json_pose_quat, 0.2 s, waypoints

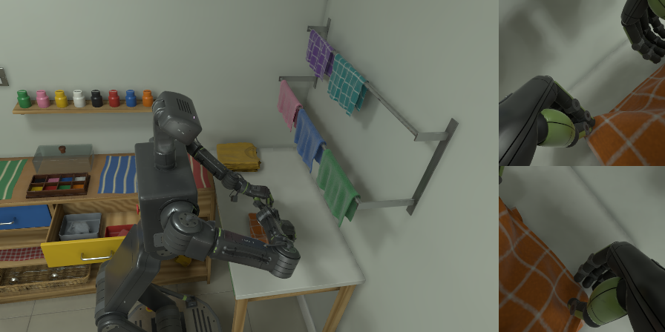R 490 18 204, 3 0 -100, 97 22 3, 23, tips 15 28 124, 21 66 126, 4 66 126, -13 66 122, -28 68 110. L 487 192 220, 43 -17 -88, -82 32 -47, 0, tips 15 -43 124, 23 -47 125, 4 -49 126, -13 -47 122, -27 -49 109. Base. Camera -48 -923 1383, 28 75 -60, 95 -28 10
{"right": {"position": [0.490, 0.018, 0.204], "rotation": [0.010, 0.624, 0.782, 0.009], "gripper": 0.023, "thumb": [0.015, 0.028, 0.124], "index": [0.021, 0.066, 0.126], "middle": [0.004, 0.066, 0.126], "ring": [-0.013, 0.066, 0.122], "little": [-0.028, 0.068, 0.110]}, "left": {"position": [0.487, 0.192, 0.220], "rotation": [0.135, -0.547, 0.802, -0.199], "gripper": 0.000, "thumb": [0.015, -0.043, 0.124], "index": [0.023, -0.047, 0.125], "middle": [0.004, -0.049, 0.126], "ring": [-0.013, -0.047, 0.122], "little": [-0.027, -0.049, 0.109]}, "base": [0.000, 0.000, 0.000]}

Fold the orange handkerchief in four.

{"right": {"position": [0.489, 0.016, 0.191], "rotation": [0.007, 0.626, 0.780, 0.006], "middle": [0.004, 0.065, 0.126], "little": [-0.028, 0.068, 0.109]}, "left": {"thumb": [0.018, -0.065, 0.115], "index": [0.020, -0.037, 0.120], "middle": [0.005, -0.041, 0.122], "ring": [-0.013, -0.048, 0.122]}}
